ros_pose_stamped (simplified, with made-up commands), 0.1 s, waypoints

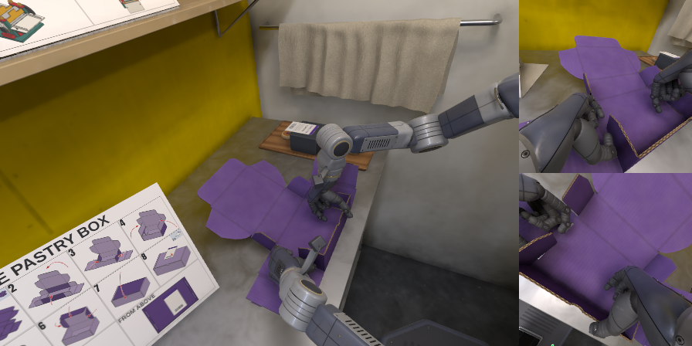R 449 -59 34, -53 0 -85, 85 1 -53, 47, tips 15 0 124, 15 79 126, 6 44 69, -10 41 62, -21 40 56. L 489 92 11, -12 -69 -71, -98 17 0, 18, tips 16 -24 106, 17 -70 107, 6 -43 74, -10 -40 66, -21 -39 59. Base. Camera 295 493 640, 45 -65 -61, -87 -49 -12
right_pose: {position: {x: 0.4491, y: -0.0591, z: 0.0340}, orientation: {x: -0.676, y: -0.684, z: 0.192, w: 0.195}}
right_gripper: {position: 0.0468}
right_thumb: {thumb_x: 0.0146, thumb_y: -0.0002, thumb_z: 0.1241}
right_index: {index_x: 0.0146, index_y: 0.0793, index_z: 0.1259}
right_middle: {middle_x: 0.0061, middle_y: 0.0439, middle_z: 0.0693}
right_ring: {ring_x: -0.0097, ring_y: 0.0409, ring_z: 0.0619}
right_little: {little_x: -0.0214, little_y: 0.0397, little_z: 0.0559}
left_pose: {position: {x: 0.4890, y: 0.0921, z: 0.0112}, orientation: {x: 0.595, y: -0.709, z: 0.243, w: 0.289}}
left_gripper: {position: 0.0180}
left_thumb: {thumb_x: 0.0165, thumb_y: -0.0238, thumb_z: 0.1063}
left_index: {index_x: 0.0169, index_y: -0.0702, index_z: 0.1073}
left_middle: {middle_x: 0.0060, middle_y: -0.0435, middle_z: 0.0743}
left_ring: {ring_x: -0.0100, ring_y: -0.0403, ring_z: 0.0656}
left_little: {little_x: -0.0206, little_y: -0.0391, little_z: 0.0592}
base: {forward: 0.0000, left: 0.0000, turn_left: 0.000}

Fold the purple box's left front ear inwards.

right_pose: {position: {x: 0.4455, y: -0.0602, z: 0.0242}, orientation: {x: -0.675, y: -0.684, z: 0.197, w: 0.196}}
right_gripper: {position: 0.0436}
right_thumb: {thumb_x: 0.0156, thumb_y: 0.0058, thumb_z: 0.1251}
right_index: {index_x: 0.0155, index_y: 0.0871, index_z: 0.1259}
right_middle: {middle_x: 0.0061, middle_y: 0.0438, middle_z: 0.0677}
right_ring: {ring_x: -0.0097, ring_y: 0.0419, ring_z: 0.0599}
right_little: {little_x: -0.0214, little_y: 0.0407, little_z: 0.0539}
left_pose: {position: {x: 0.4701, y: 0.0488, z: 0.0106}, orientation: {x: 0.595, y: -0.707, z: 0.244, w: 0.293}}
left_gripper: {position: 0.0174}
left_thumb: {thumb_x: 0.0167, thumb_y: -0.0240, thumb_z: 0.1063}
left_index: {index_x: 0.0169, index_y: -0.0703, index_z: 0.1073}
left_middle: {middle_x: 0.0060, middle_y: -0.0434, middle_z: 0.0737}
left_ring: {ring_x: -0.0101, ring_y: -0.0404, ring_z: 0.0655}
left_little: {little_x: -0.0216, little_y: -0.0391, little_z: 0.0602}
base: {forward: 0.0000, left: -0.0003, turn_left: 0.000}
